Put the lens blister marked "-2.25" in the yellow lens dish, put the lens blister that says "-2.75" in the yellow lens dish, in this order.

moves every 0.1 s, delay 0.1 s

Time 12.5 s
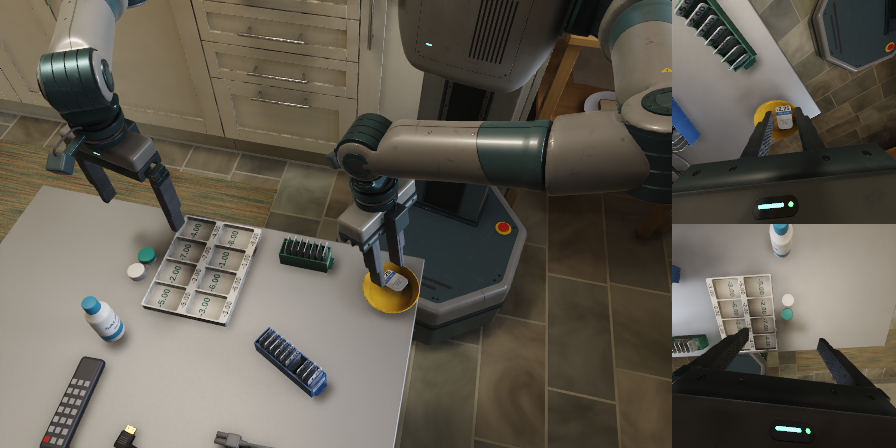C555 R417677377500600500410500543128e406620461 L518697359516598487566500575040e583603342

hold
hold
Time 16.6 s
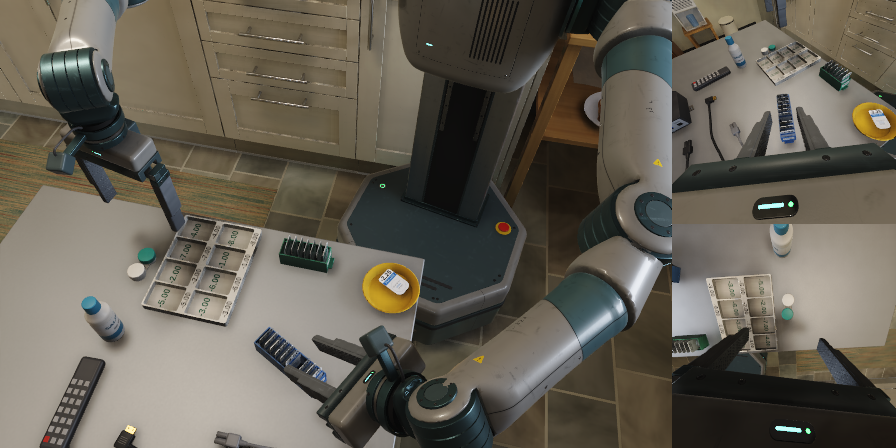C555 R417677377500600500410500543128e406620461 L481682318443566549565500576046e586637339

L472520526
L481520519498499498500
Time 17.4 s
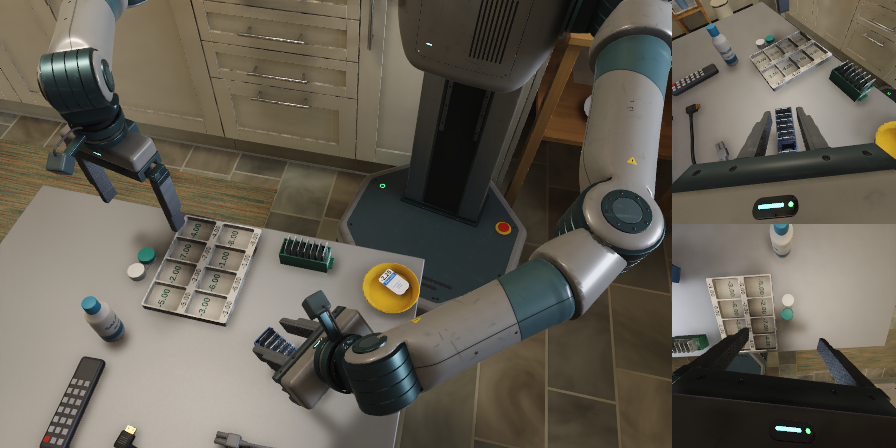C555 R417677377500600500410500543128e406620461 L471692327446570546564500576046e581639340

L501499501500500500480
hold
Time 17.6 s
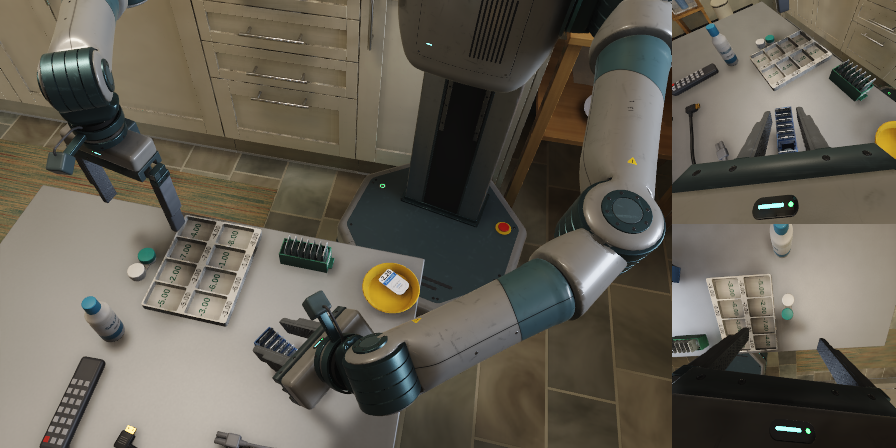C555 R417677377500600500410500543128e406620461 L472692327446570546564500577045e581639340

hold
hold
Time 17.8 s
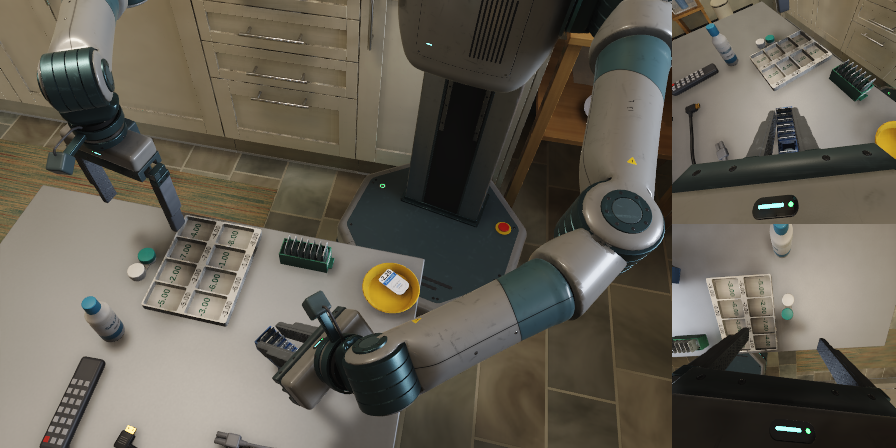C555 R417677377500600500410500543128e406620461 L471692327446571546564500576030e581639341

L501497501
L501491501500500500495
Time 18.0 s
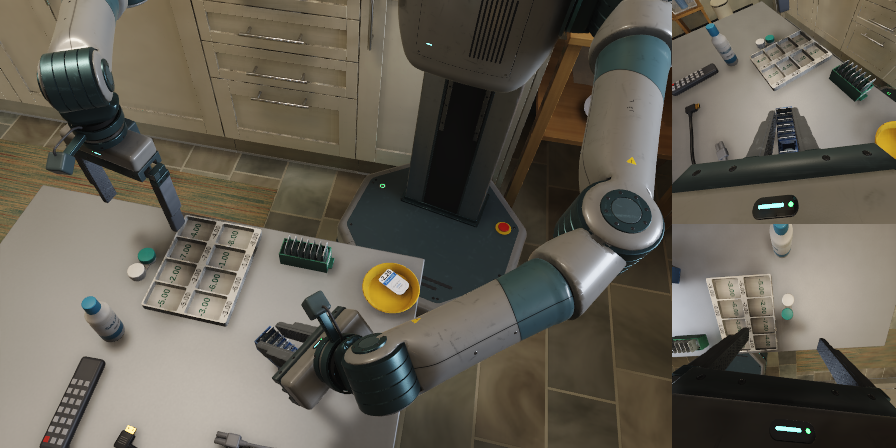C555 R416677377500600500410500543128e406620461 L471692327446571546564500576030e581639341

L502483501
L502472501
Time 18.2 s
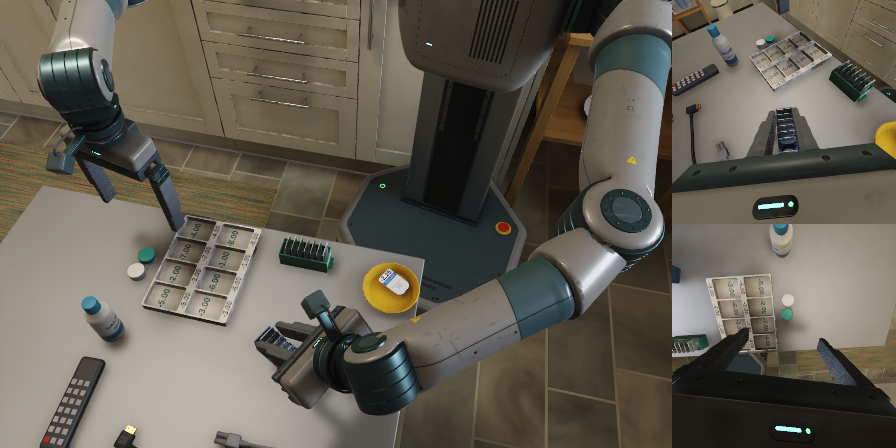C555 R416678377500600500410500543128e406620461 L471691327446571546564500577029e581639341

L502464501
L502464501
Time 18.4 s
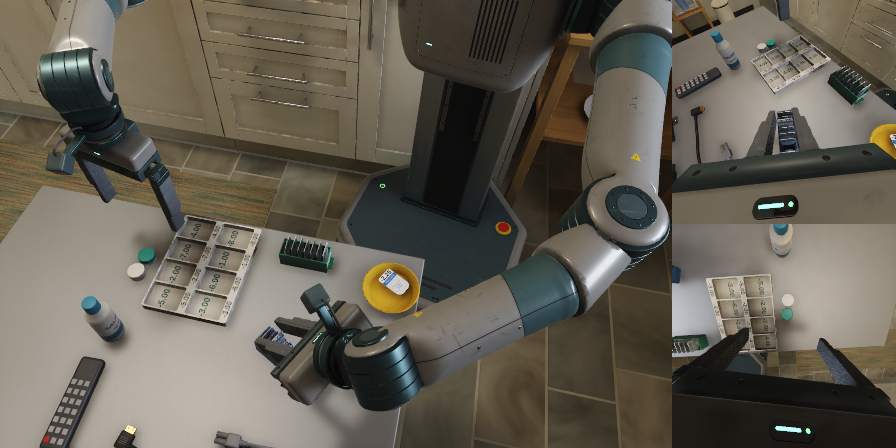C555 R416678377500600500410500543128e406620461 L471686327446571546564500577030e581637340

L501470501
L501481502
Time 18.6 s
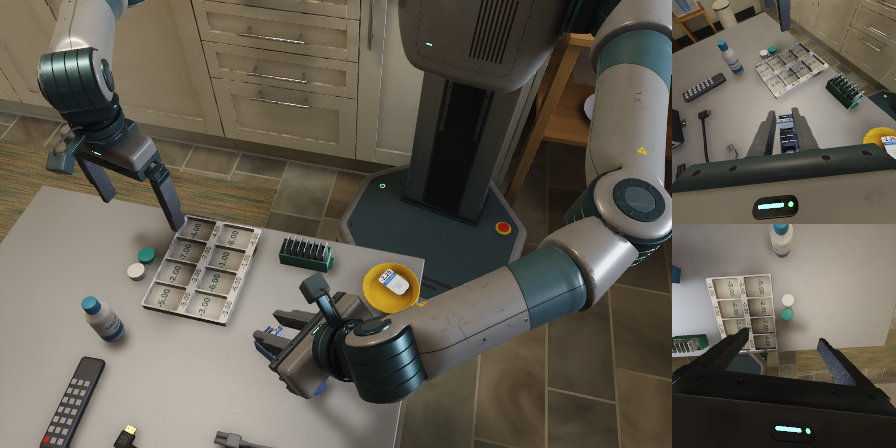C555 R417677377500600500410500543128e406620461 L472680327446571546564500577030e582633340

hold
hold
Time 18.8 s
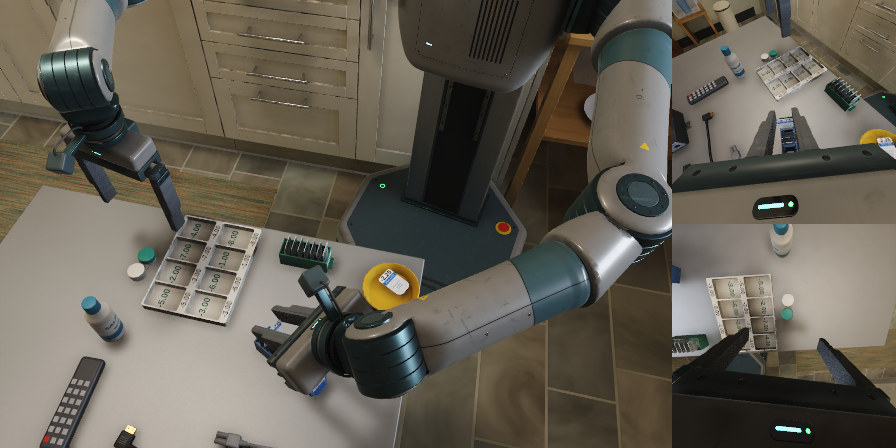C555 R417677377500600500410500543128e406620461 L471677327446571546564500577029e582631340

hold
hold
L509498506496500496500
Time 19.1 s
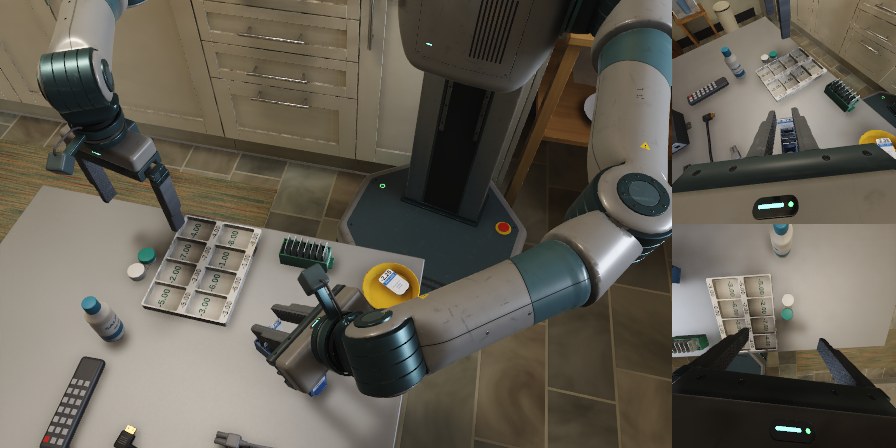C555 R417677377500600500410500543128e406620461 L471677327446571546564500576029e582631340

L518498512493500492500
L527498518488500487500
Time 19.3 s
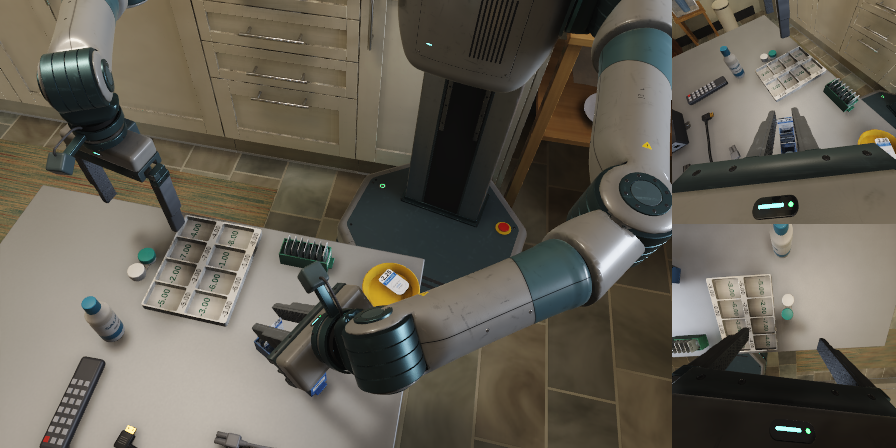C555 R416678377500600500410500543128e406620461 L473677328448574543564500577029e584629339

L533499522486501484500
L536500524485501482500e515460498
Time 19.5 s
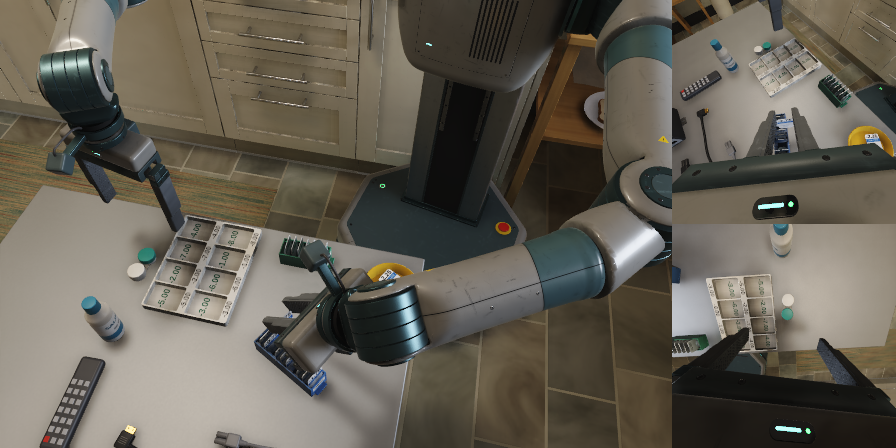C555 R417677377500600500410500543128e406620461 L477677330453579539564501577029e586627338

L537502525485501481500e509461500
L537503524485501480500e504462503
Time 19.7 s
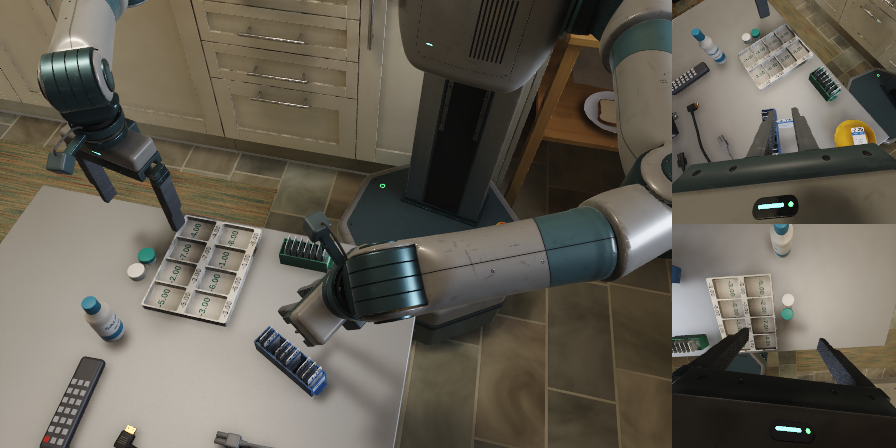C555 R417677377500600500410500543128e406620461 L482677334461586532565501576029e590621337

L537505524485501480500e500464505
L537506524485501481500e496464507
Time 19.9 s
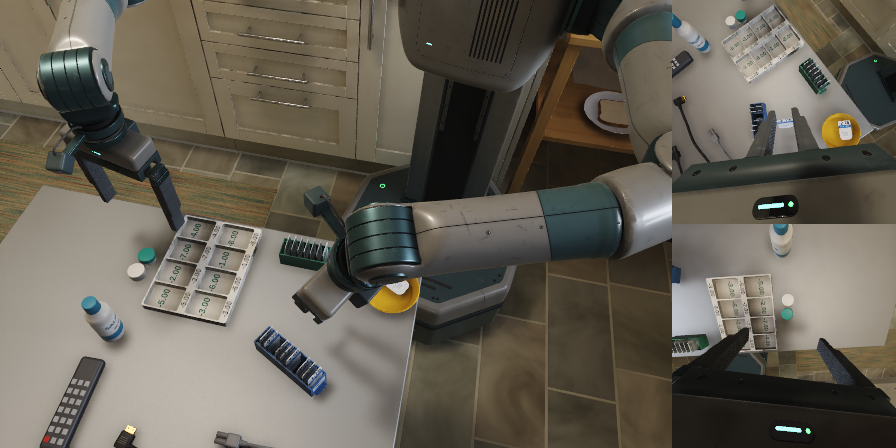C555 R416677377500600500410500543128e406620461 L488678338471592524565501576029e592614337

L538508524485500481500e493467508
L537509524485500481500
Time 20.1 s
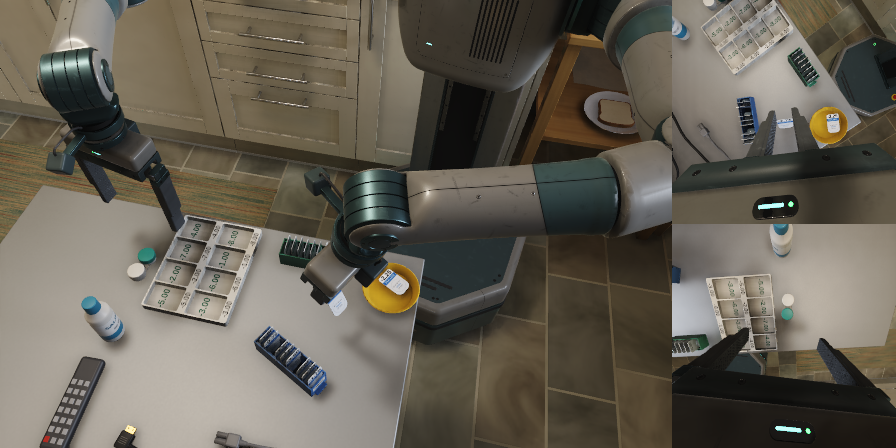C555 R417678377500600500410500543128e406620461 L494679342481597516565501576029e592608338

L537512523484500481500
L536515522484501481500
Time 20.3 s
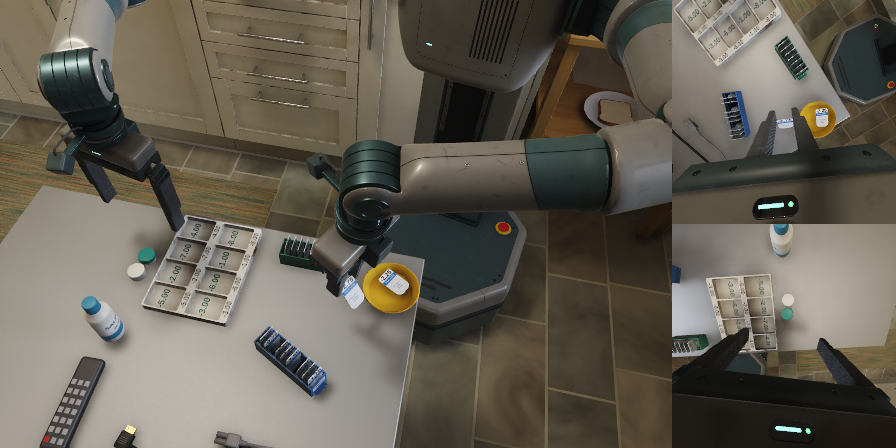C555 R417677377500600500410500543128e406620461 L500681346491599507565501576029e591602340

L534518521485501481500
L530521519487501483500
